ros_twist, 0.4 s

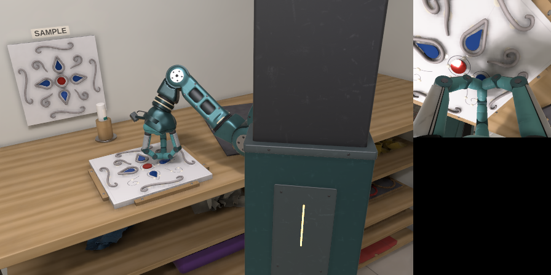R 129 397 29, 0 0 -100, 71 -70 0, 0, tips 0 -8 136, 7 4 137, -6 4 137. Base. Camera -808 30 538, 89 22 -41, 22 -97 -4

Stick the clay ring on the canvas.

twist: {linear: {x: -0.002, y: -0.001, z: 0.009}, angular: {x: 0.00, y: 0.00, z: 0.00}}
gripper: {position: 0.000}
thumb: {thumb_x: 0.000, thumb_y: -0.004, thumb_z: 0.001}
index: {index_x: 0.003, index_y: 0.001, index_z: 0.000}
middle: {middle_x: 0.000, middle_y: 0.000, middle_z: 0.000}
cmd_vel: {linear: {x: 0.000, y: 0.000}, angular: {z: 0.000}}
